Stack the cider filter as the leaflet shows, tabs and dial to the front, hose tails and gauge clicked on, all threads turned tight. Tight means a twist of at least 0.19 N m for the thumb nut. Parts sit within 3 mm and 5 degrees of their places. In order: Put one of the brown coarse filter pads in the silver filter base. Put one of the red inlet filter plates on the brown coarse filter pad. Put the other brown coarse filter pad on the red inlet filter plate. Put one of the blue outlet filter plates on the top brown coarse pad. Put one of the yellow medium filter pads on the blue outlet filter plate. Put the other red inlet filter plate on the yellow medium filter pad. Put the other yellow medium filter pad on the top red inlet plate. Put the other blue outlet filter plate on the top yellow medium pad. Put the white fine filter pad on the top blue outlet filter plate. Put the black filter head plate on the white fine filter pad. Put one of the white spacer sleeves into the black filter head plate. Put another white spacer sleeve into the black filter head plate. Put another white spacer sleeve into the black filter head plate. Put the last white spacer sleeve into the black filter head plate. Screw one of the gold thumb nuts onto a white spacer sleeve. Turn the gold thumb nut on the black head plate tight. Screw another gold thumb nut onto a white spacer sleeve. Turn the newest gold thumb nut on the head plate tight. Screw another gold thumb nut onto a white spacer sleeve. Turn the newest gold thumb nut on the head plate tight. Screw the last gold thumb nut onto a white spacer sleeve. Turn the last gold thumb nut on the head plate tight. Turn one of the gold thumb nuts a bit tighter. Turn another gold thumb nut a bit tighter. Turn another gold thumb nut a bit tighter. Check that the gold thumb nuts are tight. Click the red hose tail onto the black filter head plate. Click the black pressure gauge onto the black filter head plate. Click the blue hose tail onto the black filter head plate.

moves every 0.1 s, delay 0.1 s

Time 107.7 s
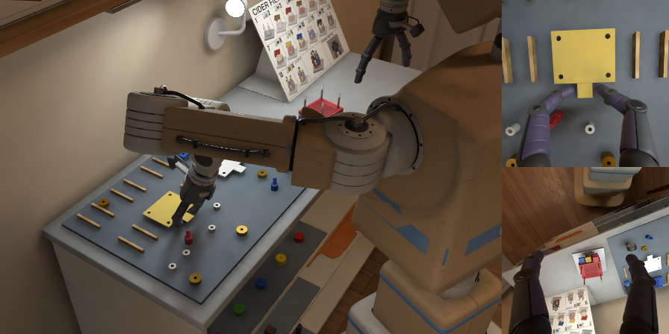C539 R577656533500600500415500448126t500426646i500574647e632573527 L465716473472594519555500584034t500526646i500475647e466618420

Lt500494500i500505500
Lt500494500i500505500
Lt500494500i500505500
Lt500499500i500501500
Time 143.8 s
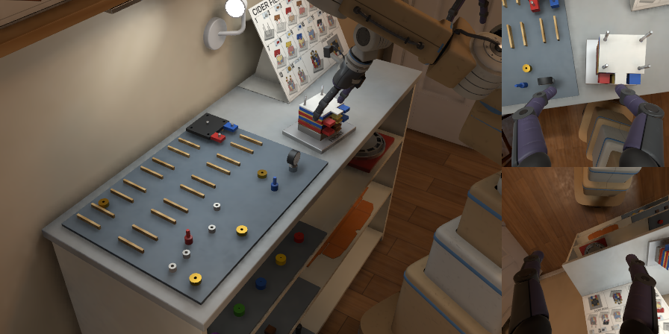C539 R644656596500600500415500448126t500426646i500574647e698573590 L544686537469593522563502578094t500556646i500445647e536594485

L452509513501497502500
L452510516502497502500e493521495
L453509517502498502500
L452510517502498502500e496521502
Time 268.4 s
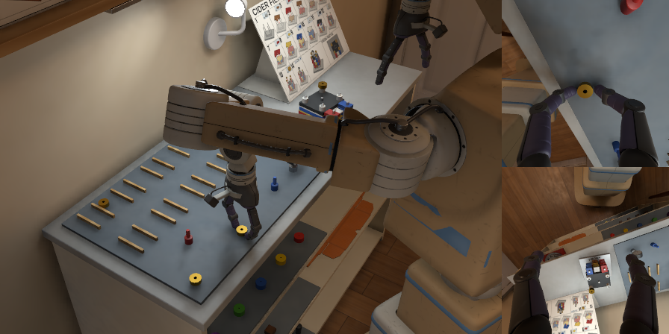C539 R589656532500600500416500446126t500426646i500574647e643573527 L496717463500600500436500577026t500522646i500479646e481616421

Lt500496500i500504500
Lt500495500i500501500
Lt500498499i500503499
Lt500495498i500509497
Lt500492496i500515494
Lt500491497i500514495
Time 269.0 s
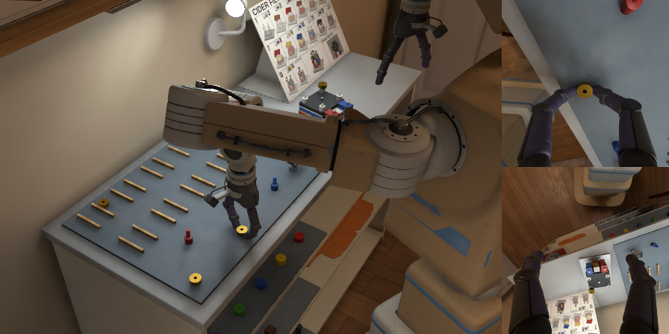C539 R589656532500600500416500446126t500426646i500574647e643573527 L496717463500600500436500577020t500518646i500481646e481616421

Lt500490496
L501499500
Lt500491497
hold
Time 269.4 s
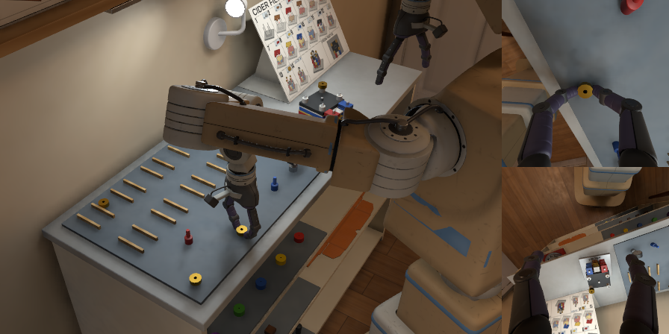C539 R589656532500600500416500446126t500426646i500574647e643573527 L496717463500600500436500577018t500517645i500483646e481616421

hold
L501492499
L501484499
L502470500
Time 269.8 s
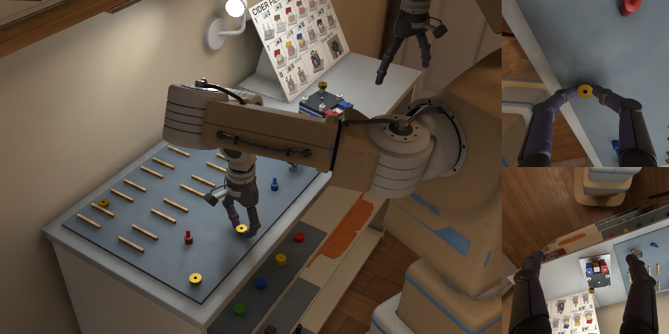C539 R589656532500600500416500446126t500426646i500574647e643573527 L496715463500600500436500577018t500517645i500483646e481616421

L502458501500499500500e501475495
L504453503500492500500
L506455505500483500500
L507465506499468500500e506479506
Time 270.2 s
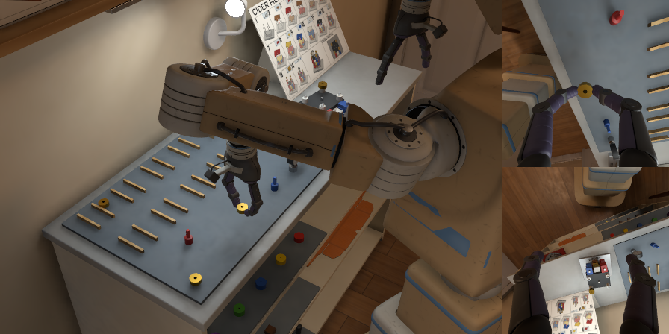C539 R589656532500600500416500446126t500426646i500574647e643573527 L497698464500600501430499571018t500517646i500483646e481607418

L507476507499456500500e507482510
L508481509500450500500e507486511
L509483508500450499500e507486509
L509484508500450499500e507489510
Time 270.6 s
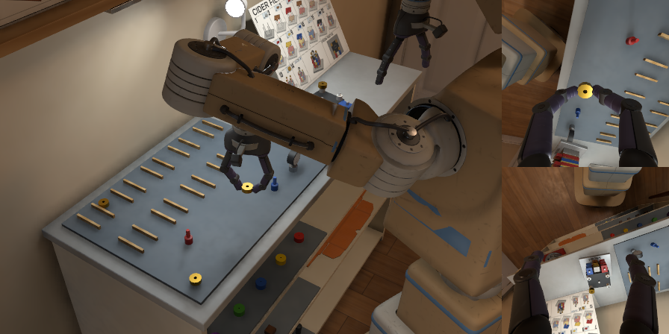C539 R589656532500600500416500446126t500426646i500574647e643573527 L499688467499600501401499514018t500517646i500483646e484599420

L509485509500448500500e507491511
L508487509500448500500e508490511
L508489508500450499500e507492510
L510490509500450499500e506495511
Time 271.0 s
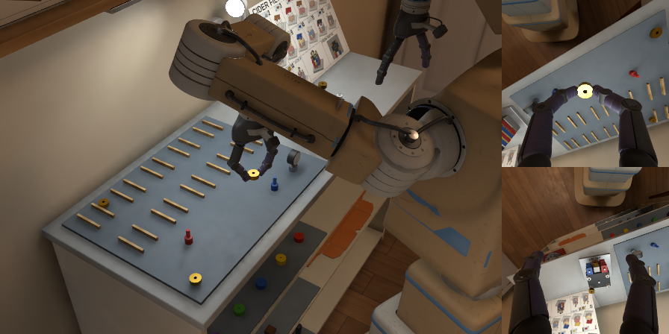C539 R589656532500600500416500446126t500426646i500574647e643573527 L503682472500600500425500434018t500517646i500483646e487593424

L511492512500450500500e508494514
L512496513500450500500e510495517
L513498514500449500500
L512499512500452500500
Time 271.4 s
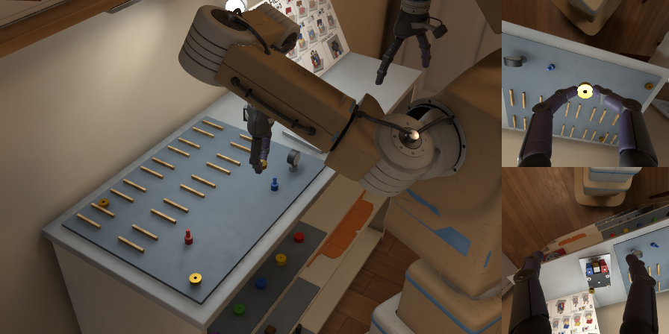C539 R589656532500600500416500446126t500426646i500574647e643573527 L507681478500600500491500400018t500517646i500483646e491591430

L510499510501458500500
L507499508501468500500
L505499504501480500500
L503499501501491500500
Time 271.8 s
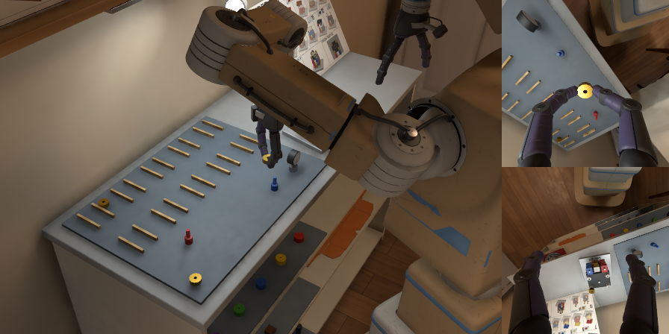C539 R589656532500600500416500446126t500426646i500574647e643573527 L510681481500600500536500407018t500517646i500483646e491593434

hold
hold
hold
B503495500
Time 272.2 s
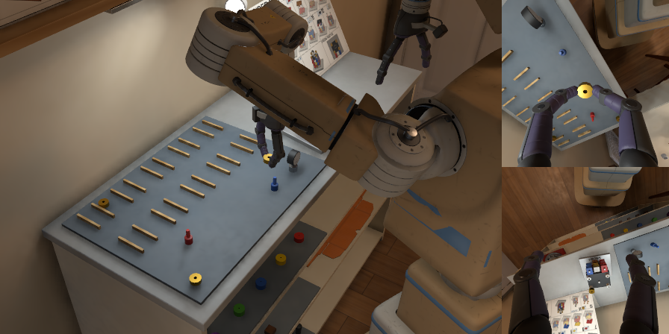C539 R589656532500600500416500446126t500426646i500574647e643573527 L510681481500600501541501409018t500517646i500483646e491594434

B508486500
L503498502499500500500 B514477501
B519468501
B524460500
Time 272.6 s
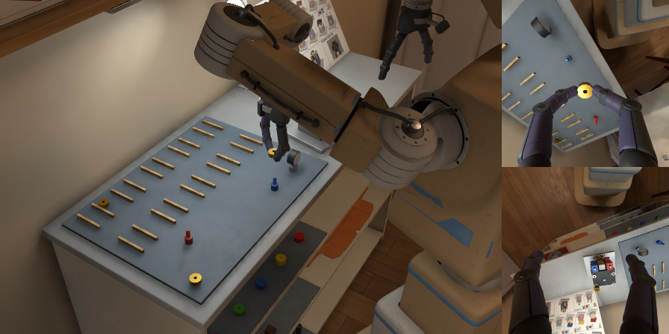C539 R592656539500600500416500446126t500426646i500574647e646573533 L514681489500600500541500409018t500517646i500483646e495594440

B528453500
B531448501
B534444501
B534444501
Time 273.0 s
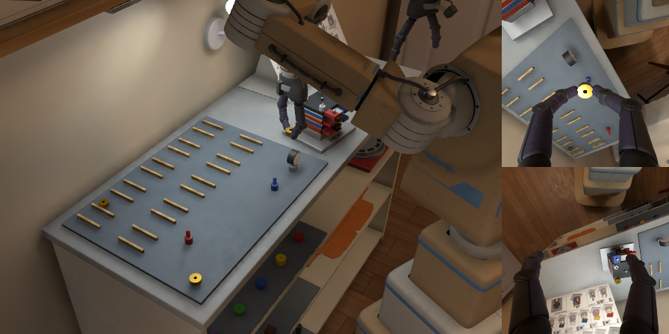C539 R605656565500600500416500446126t500426646i500574647e659573560 L526681514500600500541500409018t500517646i500483646e508594467

B534444501
B533446500
B530450500
B526455501
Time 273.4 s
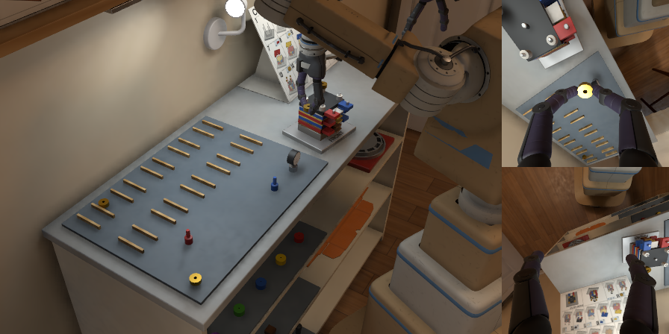C539 R615656587500600500416500445126t500426646i500574647e668573579 L537681536500600500541500409018t500517646i500483646e517594485

B522463501
B517472500
B512481500
B506491500
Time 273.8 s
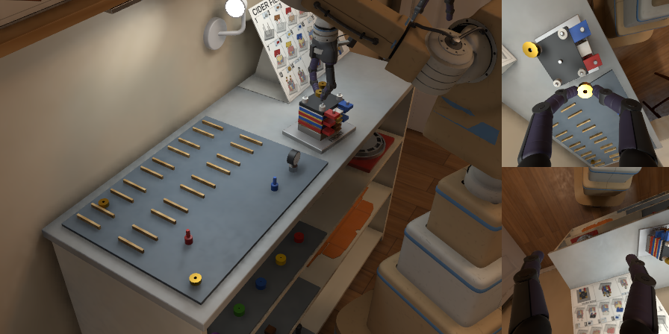C539 R623656603500600500416500445126t500426646i500574647e677573596 L545681551500600500541500409018t500517646i500483646e525594502

hold
hold
hold
hold
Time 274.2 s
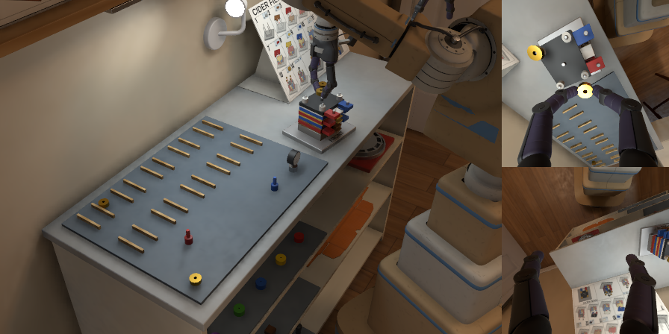C539 R623656603500600500416500445126t500426646i500574647e678573599 L545681552500600500541500409018t500517646i500483646e526594505

L504502502
L506506502e504500507
L506509502e505500508
L506510501e504501507
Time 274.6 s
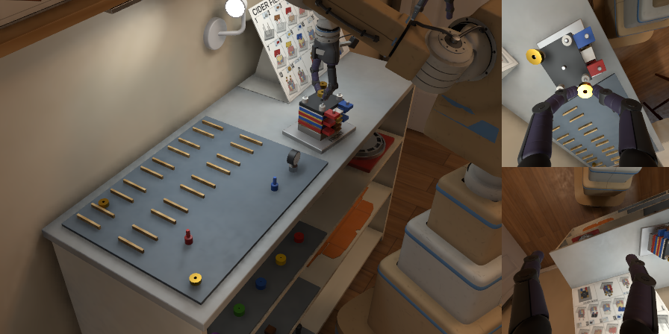C539 R623656604500600500416500445126t500426646i500574647e677573599 L546683553500600500541500409018t500517646i500483646e527594506

L504509500e502505506
L502507499
L501504499
hold
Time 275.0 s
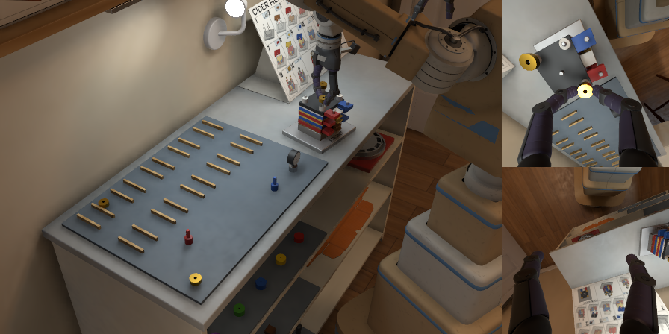C539 R623656603500600500416500445126t500426646i500574647e677573599 L547688553500600500541500409018t500517646i500483646e528596508

hold
L501498499
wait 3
L501498500
hold
hold
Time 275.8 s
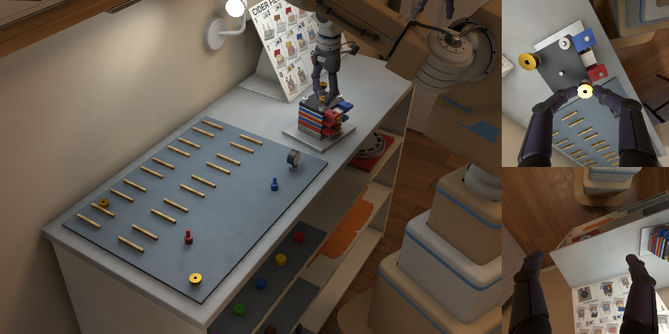C539 R623656603500600500416500445126t500426646i500574647e677573599 L547687553500600500541500409018t500517646i500483646e528596508

hold
L501499499
L501500499
L501501499
L501502499
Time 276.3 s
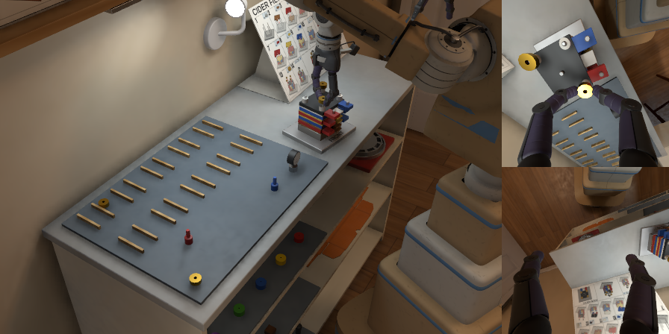C539 R623656603500600500416500445126t500426646i500574647e677573599 L547688553500600500541500409018t500517646i500483646e528596508

L501502499
L501502499
hold
L501500500500501500500
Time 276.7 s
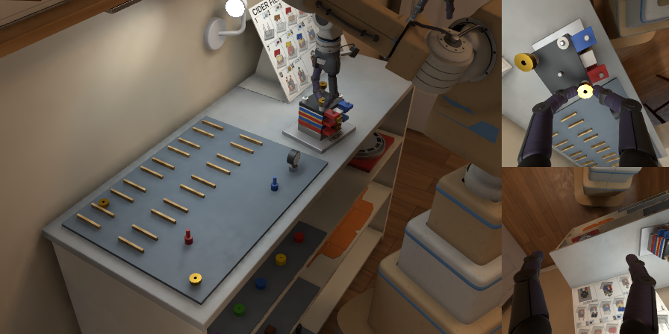C539 R623656603500600500416500445126t500426646i500574647e677573599 L547689553500600500541500409018t500518646i500483646e527597508

L501500500500506500500
L501500500500514501500
L501500500500530501500
L501499500500544500500e504493502
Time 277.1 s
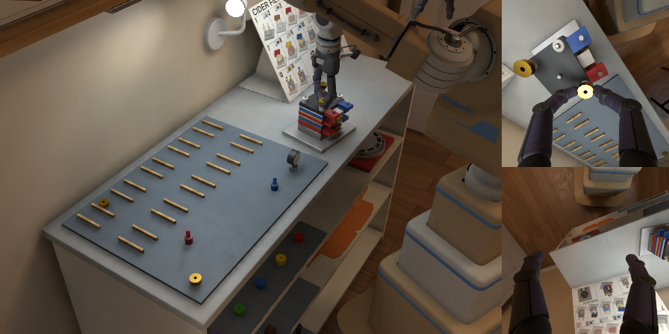C539 R623656603500600500416500445126t500426646i500574647e677573599 L547689553500600500526500403018t500518646i500483646e528596509

L501499499500551500500
L502500499500554500500
L502500499500554500500
L501499499500553500500e505493503
